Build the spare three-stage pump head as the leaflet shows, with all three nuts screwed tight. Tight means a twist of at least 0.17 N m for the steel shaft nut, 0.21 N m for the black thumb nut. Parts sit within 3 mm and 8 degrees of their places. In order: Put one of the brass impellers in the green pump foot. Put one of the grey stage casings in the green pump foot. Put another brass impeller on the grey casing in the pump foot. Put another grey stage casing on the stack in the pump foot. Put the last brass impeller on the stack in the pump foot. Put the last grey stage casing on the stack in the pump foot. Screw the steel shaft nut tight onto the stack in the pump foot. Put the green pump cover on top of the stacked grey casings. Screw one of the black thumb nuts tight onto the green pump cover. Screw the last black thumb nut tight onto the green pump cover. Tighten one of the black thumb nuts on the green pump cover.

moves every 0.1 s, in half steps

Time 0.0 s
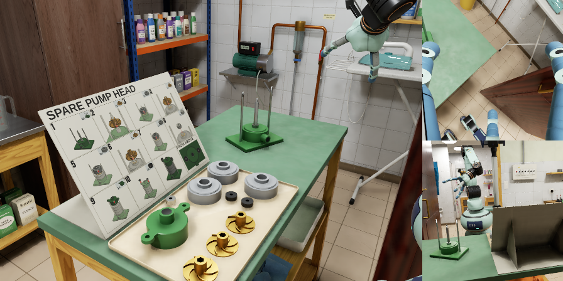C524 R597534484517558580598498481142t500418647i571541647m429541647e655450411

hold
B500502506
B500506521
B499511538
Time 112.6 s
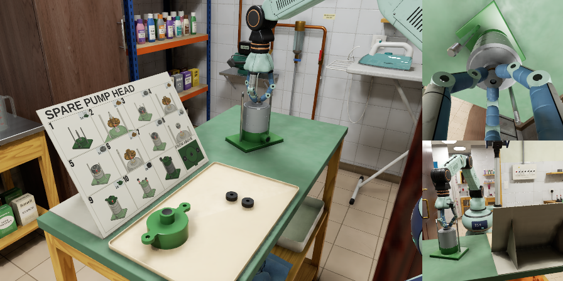C524 R538577524500600500556500583017t500485644i516504644m485509645e589487460

R504498506500532500500i464492475m534481473
R504498506502532500500
R504498506502532500500
R504498506500532500500t500522486i463493475m533480472
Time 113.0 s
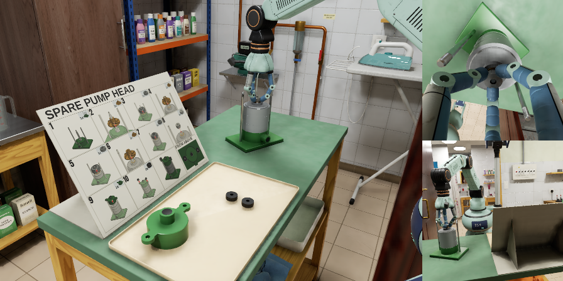C524 R538577524500600500574500567017t500485644i516504644m484509645e589487460

R504498506500532500500
R504498504500532500500
R504498504502530500500t500522487i463494475
R504498504502530500500
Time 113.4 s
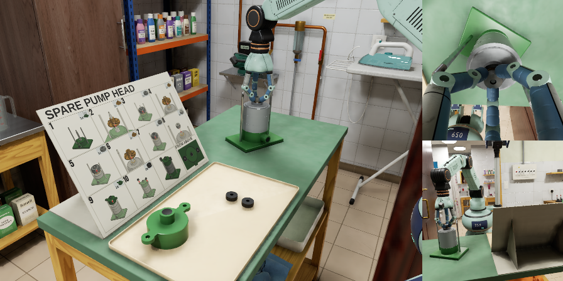C524 R538577524500600500588500548017t500485644i516504644m484510645e589487460

R504498504500530500500
R504498504500524498500i462496475m532479472
R504498504500516498500
R504498504500512500500m531478473
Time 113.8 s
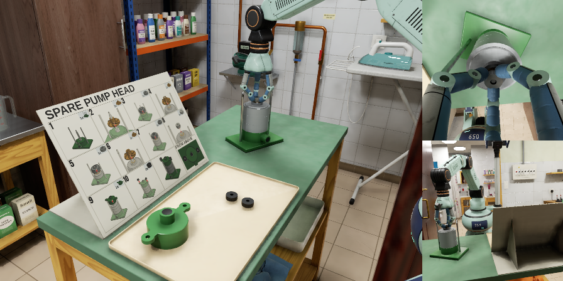C524 R538577524500600500594500534017t500485644i515504644m485510645e589488460

R506498504500510500500
R506498504502510500500i462497475m531477473
R504498502502510500500
R504498502500512500500
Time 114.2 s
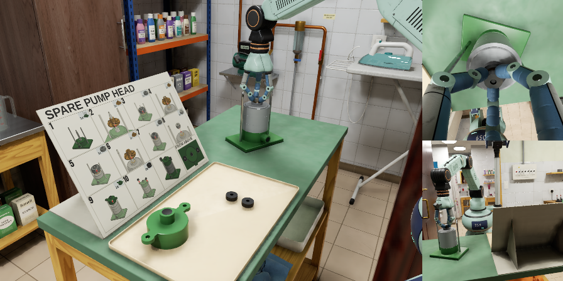C524 R538577524500600500596500527017t500485644i515504644m484510645e589487460

R502500500500500500500t501521488i461498475m531477473
hold
hold
Rt501520488i461499474m531476473
hold
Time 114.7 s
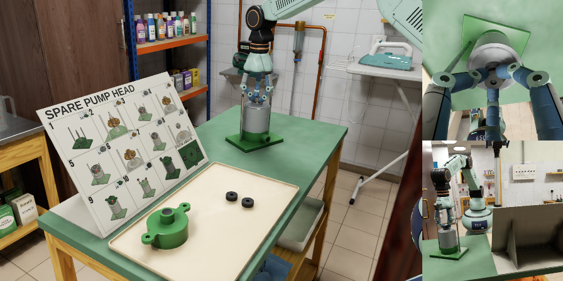C524 R537577524500600500596500528017t500485644i515505645m484510645e589487460

Rt501517490i465495476m528479477
Rt500507497i484497493m513490493
Rt500499500i501500500m500501500
R504500502t500497500i502502500m498501500
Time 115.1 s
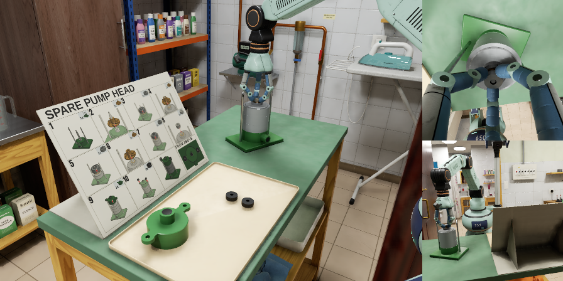C524 R538577524500600500596500528019t500484645i516504645m483510646e589487460

Rt500497500i502503500m497502500
R502500500
Ri501501500
Rt500500499m501500500
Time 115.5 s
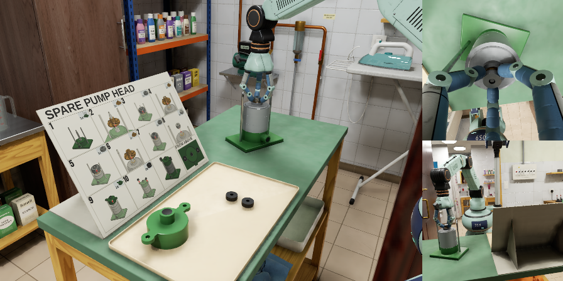C524 R538577524500600500596500527025t500481645i518506645m481512646e589487460

Rm501500500
R502500502t500501499
R504498502
Rt500501500
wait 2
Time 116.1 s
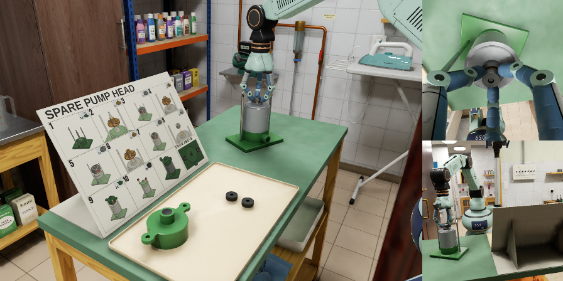C524 R538577524500600500596500528025t500480645i519506645m481512646e589487460

R500468502t500494501i506505501m494503501
R498432498t500491501i507507501
R489412477500498500500t500491501i506507501m494503500
R477408455502492500500t500495501m496501500
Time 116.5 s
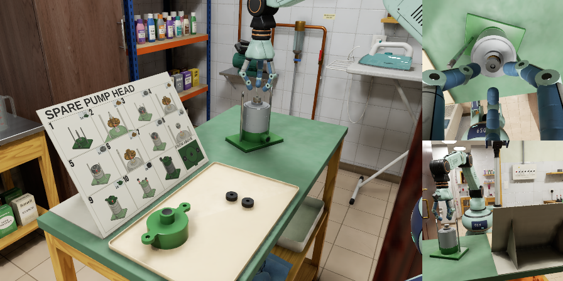C524 R538567524500600500596500528037t500473646i523511646m477514646e591483457

R464428426508472506500i502503501
R454454401513452513500
R448474389525436519500
R449492385533426526500
